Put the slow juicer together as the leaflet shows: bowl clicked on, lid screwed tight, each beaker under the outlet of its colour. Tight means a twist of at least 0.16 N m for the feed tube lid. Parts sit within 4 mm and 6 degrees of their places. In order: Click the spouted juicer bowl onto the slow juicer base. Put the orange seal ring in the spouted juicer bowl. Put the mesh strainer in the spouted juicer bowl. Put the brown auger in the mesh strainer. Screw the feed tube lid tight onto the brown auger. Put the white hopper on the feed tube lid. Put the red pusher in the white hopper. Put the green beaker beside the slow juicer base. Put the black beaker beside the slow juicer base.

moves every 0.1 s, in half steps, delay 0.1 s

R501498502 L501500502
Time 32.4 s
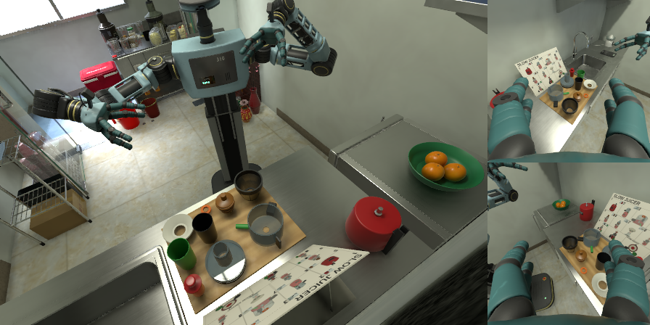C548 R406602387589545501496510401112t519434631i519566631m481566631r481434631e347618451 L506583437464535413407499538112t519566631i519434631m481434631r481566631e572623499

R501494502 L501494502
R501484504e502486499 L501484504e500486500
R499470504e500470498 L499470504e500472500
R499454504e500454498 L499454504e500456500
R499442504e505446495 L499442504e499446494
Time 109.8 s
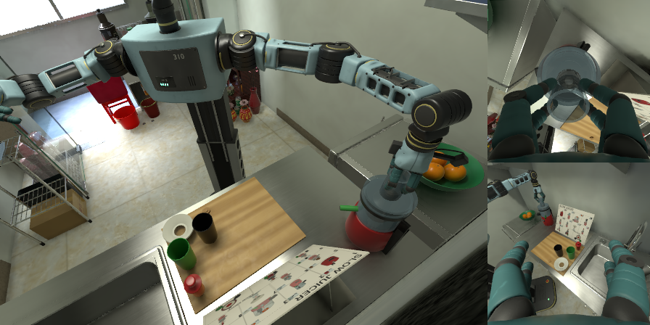C548 R351568345585545472464510407112t519434631i519566631m481566631r481434631e315584425 L585632343500600501451501413030t519522630i519476630m481475631r481525631e554582413

L499504502500566500500
L497504501498592499500
L497504501498610499500
L499504502500618500500
L499504502500620500500t500485495m500528488
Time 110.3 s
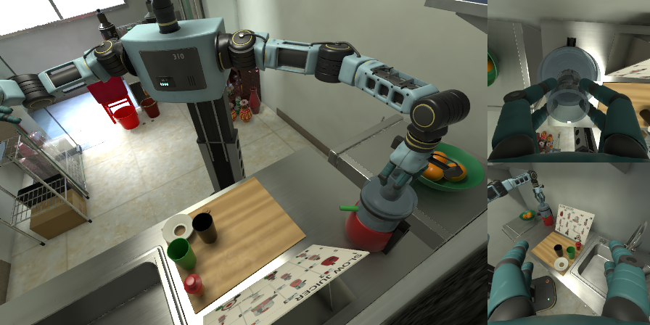C548 R351568346585545472464510407112t519434631i519566631m481566631r481434631e315584425 L585632343501600500407501463030t519522630i519476630m481475631r481525631e554583413

L500502500500620500500
L498502499500622500500
L498502499500622500500
L498502499500622500500
L498502499500620500500
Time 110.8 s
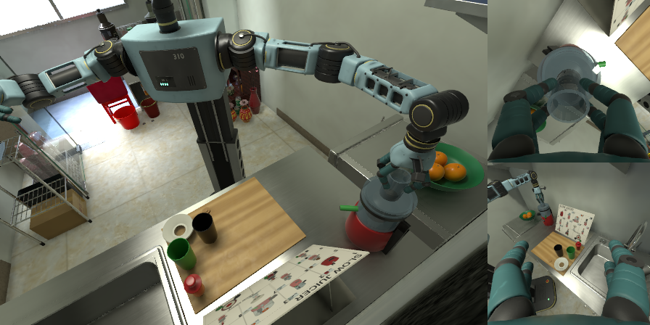C548 R351568346585545472464510407112t519434631i519566631m481566631r481434631e315584425 L585632343501600500410501543030t519522630i519476630m481475630r481525631e554583414

L498500499498620499500
L498500499498620499500
L498500499500620500500
L498500499500620500500
L498500499500614500500
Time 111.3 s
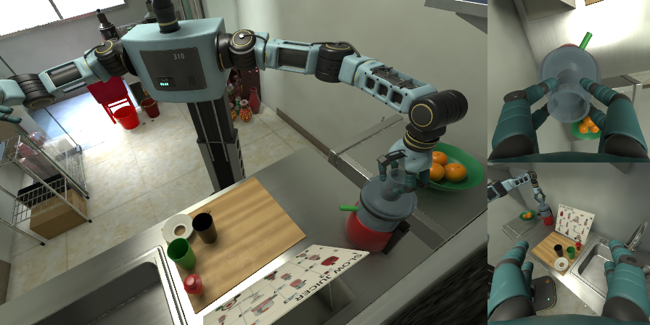C548 R351568346585545472464510407112t519434631i519566631m481566631r481434631e315584425 L585633343500600499488501599030t519523630i519476630m481476630r481525631e555583414

L497500501500602500500
L498500499500584500500
L498498499499564502500
L498498499499548502500
L498498499498536499500t499485496i501526490m501527489r501470488
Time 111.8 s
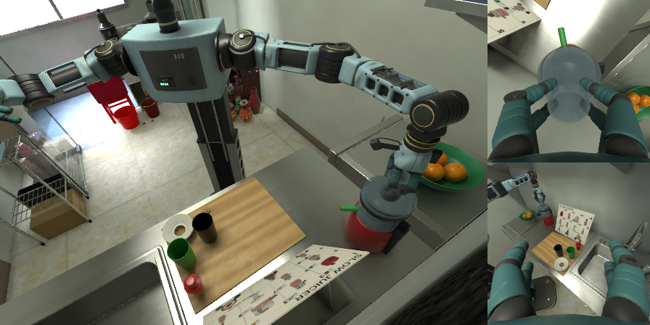C548 R351568346585545472464510407112t519434631i519566631m481566631r481434631e315584425 L585633343499600499544501590030t519523630i519476630m481476630r481525631e555583414

L496498498498528499500
L496500498498520499500
L496500498499516502500
L499498502500496500500i501527489m501526489r501470487
hold
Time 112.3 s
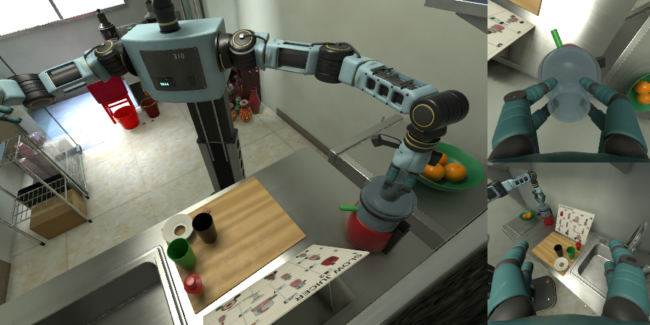C548 R351568346585545472464510407112t519434631i519566631m481566631r481434631e315584425 L585633343499600499556501583030t520522630i519476630m481477630r481526631e555583414

hold
Lt498485495i501526489m501526489r501471488
Li501526489m501526489r501471488
Lt499492498i501515495m501515495r501483495
Lt500499500i500501500m500501500r500498500
Lt500502500i500498500m500498500r500502500
Lt500504500i500496500m500496500r500504500
Lt500510500i500491500m500491500r500509500
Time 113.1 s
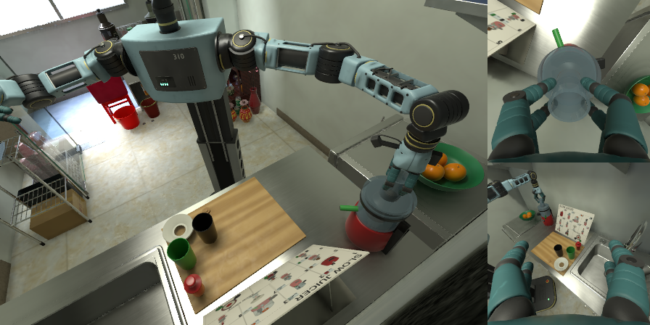C548 R351568346585545472464510407112t519434631i519566631m481566631r481434631e315584425 L585633343500600499554501584035t520525631i519474631m481474631r481529631e555583414

L499500502t499515500i500486500m500485500r500513500
Li500489500m500489500r500509500
Lt499506500i500494500m500494500r500504500
hold
hold
L498490504
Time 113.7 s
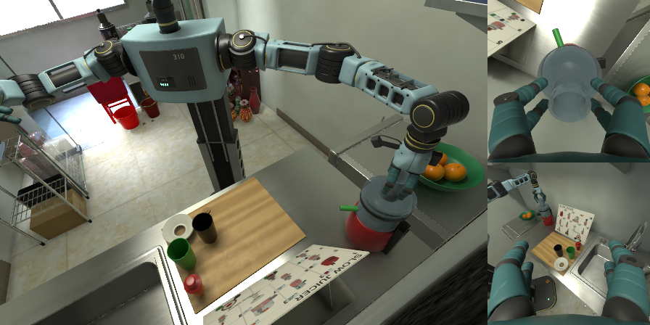C548 R351568345585545472464510407112t519434631i519566631m481566631r481434631e315584425 L585633343500600499554501584061t519539631i519462631m481462631r481539631e555583414

L498474504
L498454504
L498438504
L498440504
L498460504
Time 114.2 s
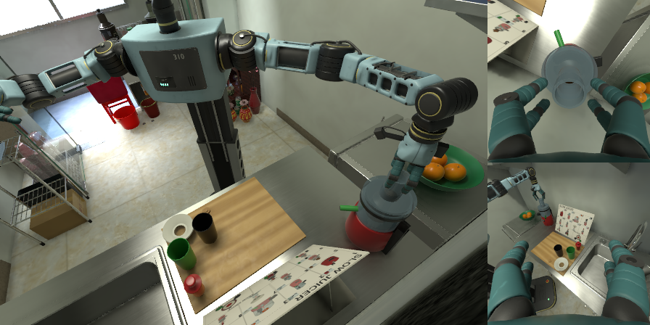C548 R351568345585545472464510407112t519434631i519566631m481566631r481434631e315584425 L585625343500600499554501584060t519539631i519462631m481462631r481539631e555582414

hold
hold
hold
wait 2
L496498505
hold
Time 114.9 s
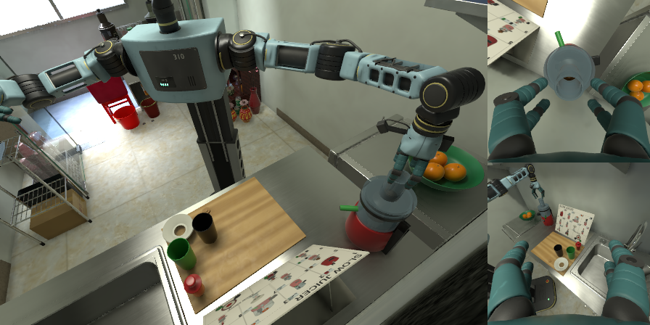C548 R351568345585545472464510407112t519434631i519566631m481566631r481434631e315584425 L585622343500600499554501584060t519539631i519462631m481462631r481539631e554581413

L496498505
hold
hold
L480494506497500501500t500495501i500505501m500505501r500495500
L458488512495500502500t500488501i500512501m500512501r500488500
L423478520490498502500t500488500i500512500m500512500r500488500
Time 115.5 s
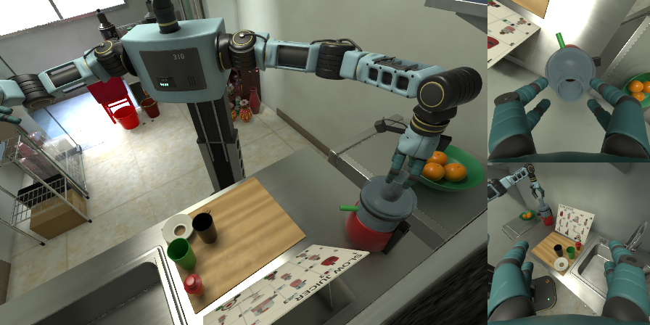C548 R351568345585545472464510407112t519434631i519566631m481566631r481434631e315584425 L582621344500600498554502584052t519534631i519466631m481466631r481535631e556581416

L396470526487498505500t500488500i500512500m500512500r500488500
L375466529483496508500t500492500i500508500m500508500r500491500
L368466531483496510500t500494499i500509498m500509498r500492498
L365468527480496511500t500495500i500504500m500504500r500495500
L365470523479496513500t500494498i500508498m500508498r500492498
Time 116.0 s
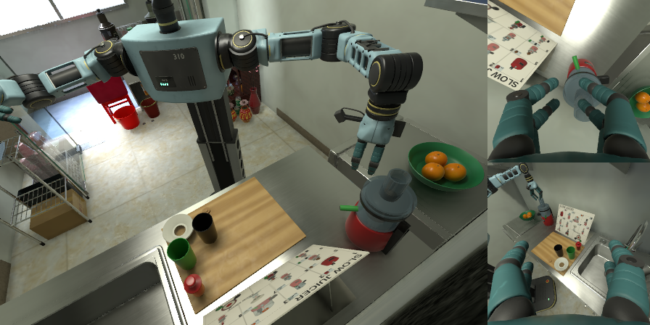C548 R351568346585545472464510407112t519434631i519566631m481566631r481434631e315584425 L557615349497599485551514585025t519521631i519480630m481480630r481521630e560574432

L365472518478496514500t500488496i500517494m500517494r500483494
L365474514476496514500t500497499i500504499m500504499r500496499e502494525
L363480507476496514500t500503502i500496502m500496502r500503502
L363486498475496513500
L366498486474496515500
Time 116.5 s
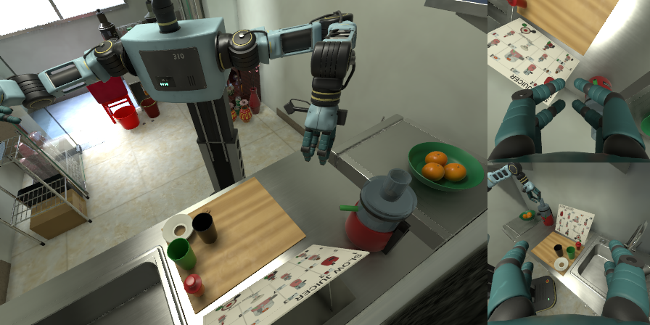C548 R351568346585545472464510407112t519434631i519566631m481566631r481434631e315584425 L527610350491594468547532582017t519517631i519484630m481484630r481516630e560572437

L368510476474496515500t500501500
L377532467474496515500i500499500m500499500
L386554462476496514500r500501500
L397576465476496514500
L406592475476498514500
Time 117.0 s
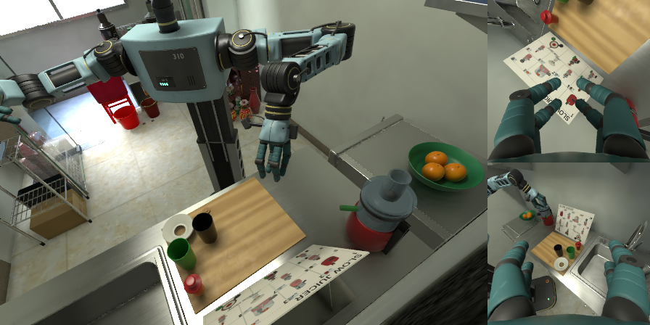C548 R351568345585545472464510407112t519434631i519566631m481566631r481434631e315584425 L501618342485586451540550577021t519518631i519481631m481481631r481518631e559577427

L412602491475498513500
L413606507476498514500
L413604522478498514500
L413602533481498513500
L413600542482498512500
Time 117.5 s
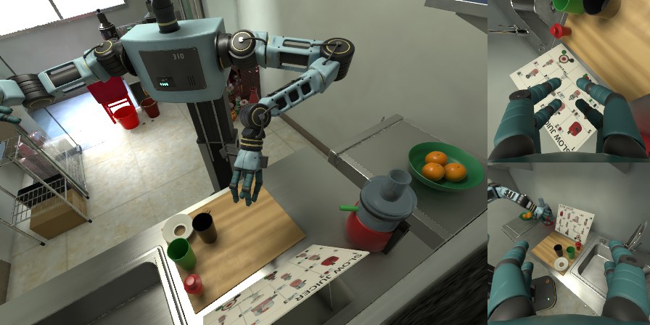C548 R351568346585545472464510407112t519434631i519566631m481566631r481434631e314584425 L484638341479576439534564569021t519518631i519481631m481481631r481519631e557584421

L410596549482498512500
L409590556484498511500
L407586561486500511500e454594471
L407582566487500510500e445598475
L406578568487500510500e438600483
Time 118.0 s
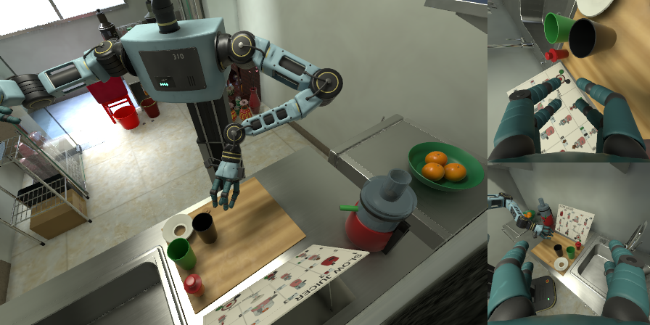C548 R351568345585545472464510407112t519434631i519566631m481566631r481434631e315584425 L462660353475566429527575560021t519518631i519481631m481481631r481519631e548606412

L404574569490498508500e429602492
L404574569490498508500e421598500
L404572569490498507500
L402570568492500507500
L402570561493500506500
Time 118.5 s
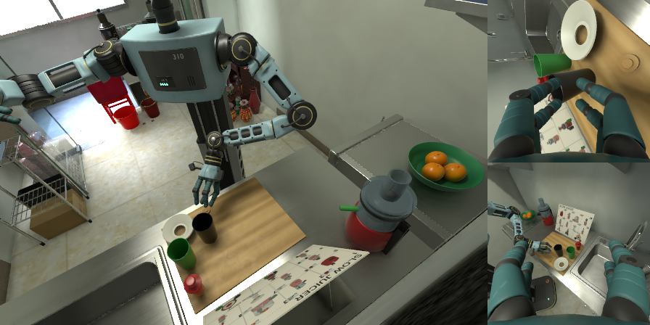C548 R350568346585545472464510407112t519434631i519566631m481566631r481434631e315584425 L440677367472559424522581555021t519518631i519481631m481481631r481519631e530627412

L406568554494500504500
L422558533e419548510
L443546514497502503500
L470528499499502502500
L489514500
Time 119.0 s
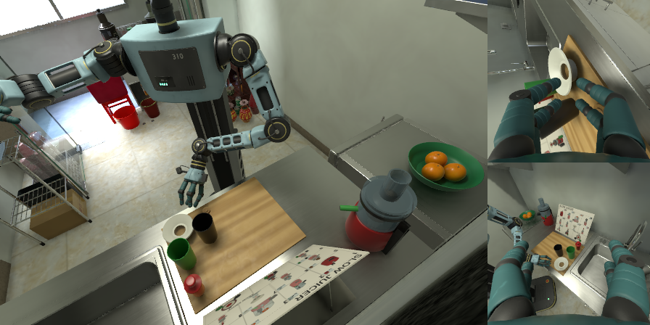C548 R350568346585545472464510407112t519434631i519566631m481566631r481434631e315584425 L424688373471555422520584551021t519518631i519481631m481481631r481519631e514638415

hold
hold
hold
hold
hold
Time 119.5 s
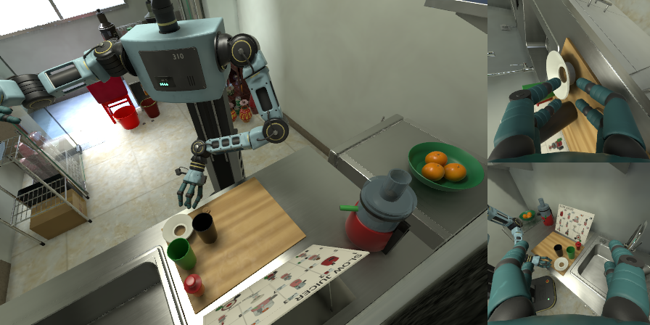C548 R350568346585545472464510407112t519434631i519566631m481566631r481434631e315584425 L424689373471555422520583552021t519518631i519481631m481481631r481519631e514638415

L504500500
L507500499
hold
hold
hold
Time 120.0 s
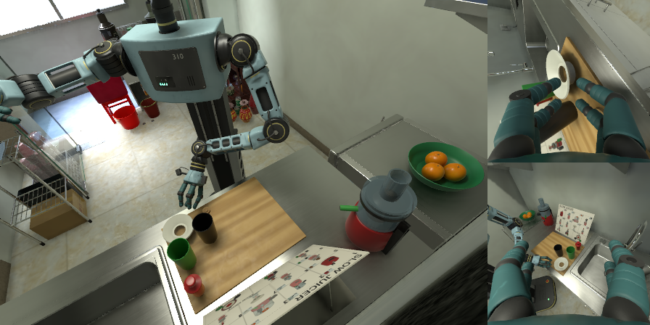C548 R350568346585545472464510407112t519434631i519566631m481566631r481434631e315584425 L424689373471556422520583552021t519518631i519481631m481481631r481519631e514638415

hold
L497508488
L491516472499498502500
L487524461
L486526459
L489524462
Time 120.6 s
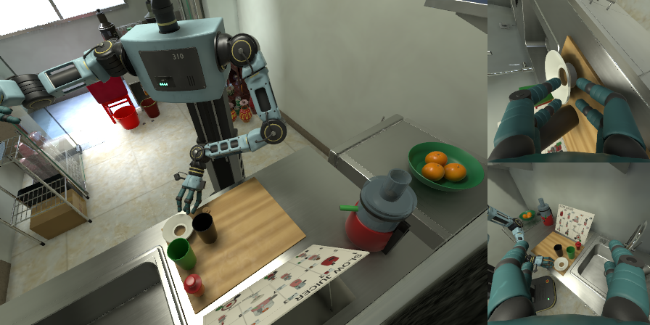C548 R350568345585545472464510407112t519434631i519566631m481566631r481434631e315584425 L422693367471555422519584552021t519518631i519481631m481481631r481519631e511638414

L490520469
L495512482
hold
hold
hold
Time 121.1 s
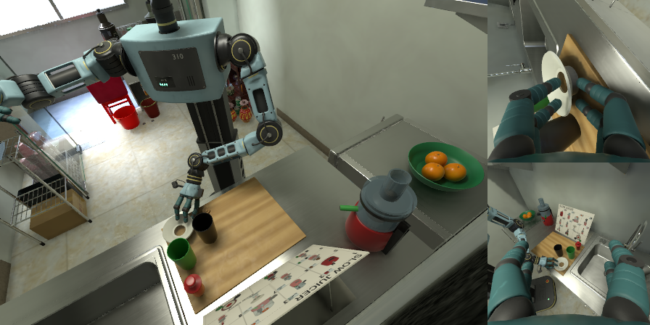C548 R350568346585545472464510407112t519434631i519566631m481566631r481434631e315584425 L420696363471555422519583552021t519518631i519481631m481481631r481519631e508639412

hold
Lt500495500i500505500m500505500r500495500
hold
Lt500495500r500495500
Lt500495500i500505500m500505500r500495500
Lt500495500i500505500m500505500r500495500
Lt500495500i500505500m500505500r500495500
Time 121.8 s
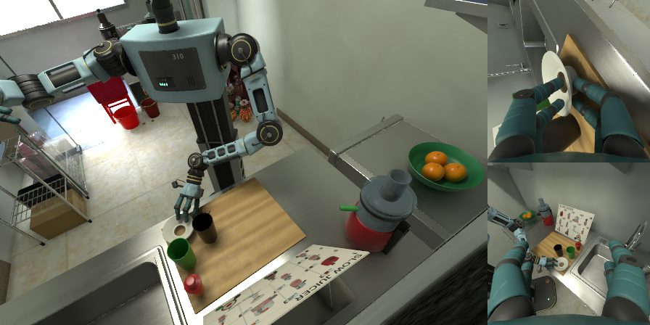C548 R350568346585545472464510407112t519434631i519566631m481566631r481434631e315584425 L420696363471555422519583552008t519512631i519487631m481487631r481513631e508639412

Lt500495500i500505500m500505500r500495500
Lt500495500i500505500m500505500r500495500
Lt500499500i500501500m500501500r500498500
Lt500494496i500511495m500510495r500490495
Lt500488493i500520489m500519489r500481489
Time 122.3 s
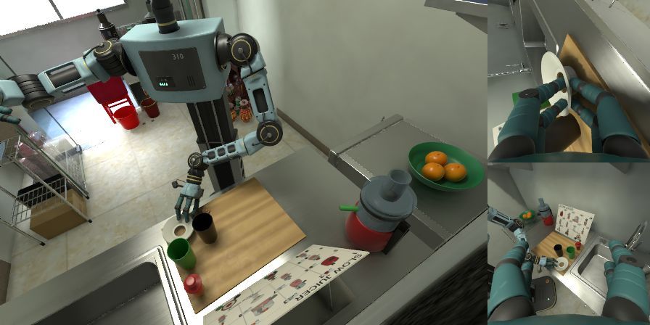C548 R350568346585545472464510407112t519434631i519566631m481566631r481434631e315584425 L420696363471555422519583552002t519508632i519490632m481491632r481508632e508639412

Lt500483490i500526484m500525485r500476485
L502494501t500484492i500524486r500477486
L501472503500498500500e502494490
L499444502500496500500e506492487
L490412502500492500500e498492484
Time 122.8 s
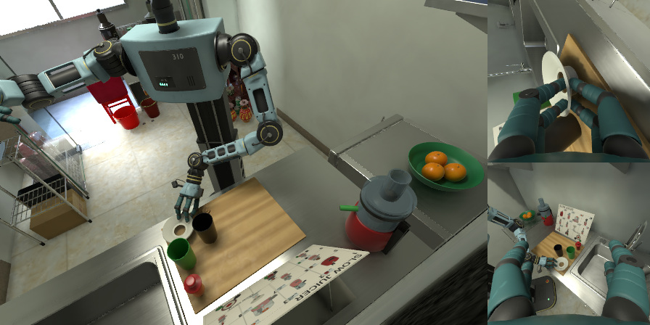C548 R350568346585545472464510407112t519434631i519566631m481566631r481434631e315584425 L420693363471555422519583552000t519507630i519492631m481492630r481506630e509638411

L487388499500486500500e488496484
L501376487498482499500e491492481
L527378475498478499500e503488479
L557390462498476499500e522482479
L579402456498474499500e534478482
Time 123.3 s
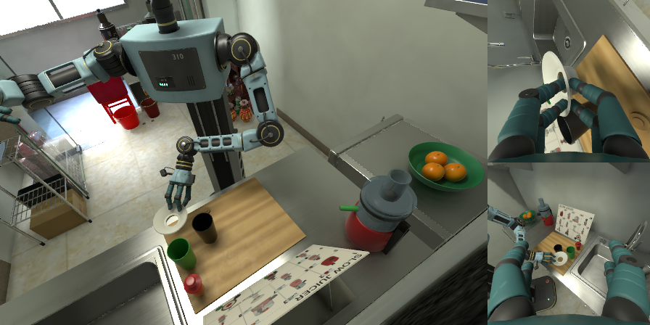C548 R350568346585545472464510407112t519434631i519566631m481566631r481434631e315584425 L421669360481556419513583554000t519507630i519492631m481492630r481506630e510636407

L596414453498472499500e543474487
L604422454498470499500e549472489
L610428460498470499500e552472492
L614432461498468499500e553470495
L615436464498466499500e551470499
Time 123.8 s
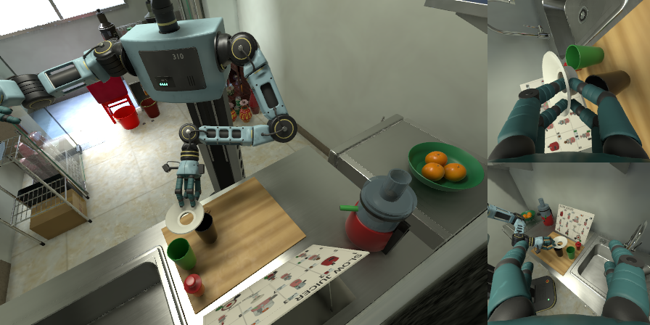C548 R350568345585545472464510407112t519434631i519566631m481566631r481434631e315584425 L443651350497556417502583556000t519507630i519492631m481492630r481506630e521629406

L618438465498466499500e550466501
L621440469498466499500e553464504
L623442470498466499500e554460507
L624446472498466499500e553458508
L625448475498466499500e553456513
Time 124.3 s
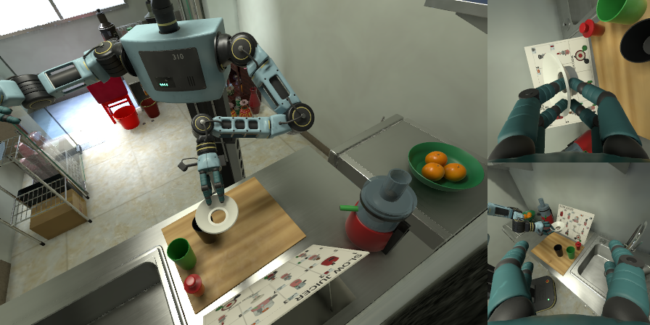C548 R350568345585545472464510407112t519434631i519566631m481566631r481434631e314584425 L469638343517555419489583554000t519507630i519492631m481492630r481506630e533621407

L627450480499464497500e554454516
L628450483500466500500
L628452487500466500500
L629454490498468499500
L630456493498468499500
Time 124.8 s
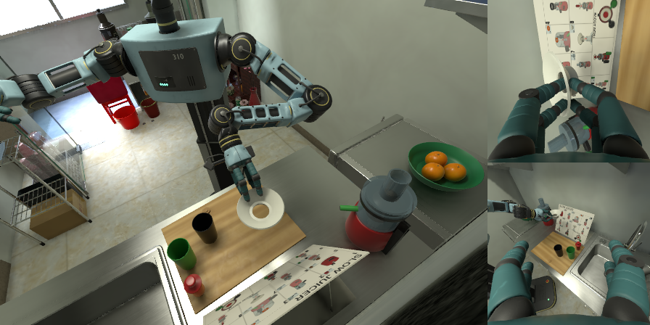C548 R350568345585545472464510407112t519434631i519566631m481566631r481434631e315584425 L496628339537556425475583550000t519507630i519492631m481492630r481506630e546609412

L633458496499468497500
L633460501500470500500
L632462504500472500500
L631464511500472500500
L630466514498474499500e528352554
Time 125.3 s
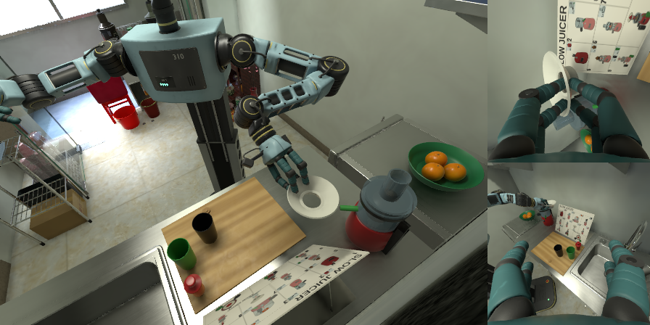C548 R351568345585545472464510407112t519434631i519566631m481566631r481434631e315584425 L526619338552556435465583543000t519507630i519492631m481492630r481506630e557587423

L630470519498476499500e510342557
L632472524500476500500t499486493i500524486r500478487e495358559
L631478530500478500500
L629482536500480500500
L624490540500482500500
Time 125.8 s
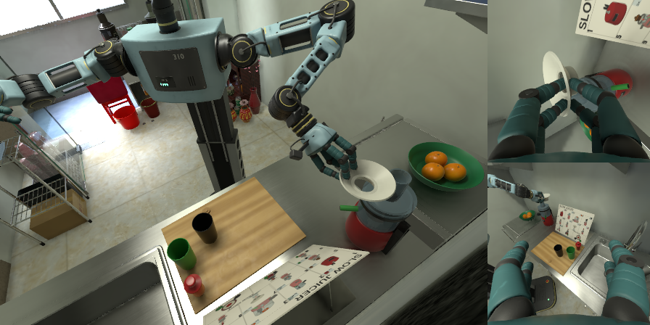C548 R351568346585545472464510407112t519434631i519566631m481566631r481434631e315584425 L555614342563555445458584536000t519507630i519492631m481492630r481506630e557557436

L614498544500484500500
L586508538
L557512530500494500500
L527510519
hold
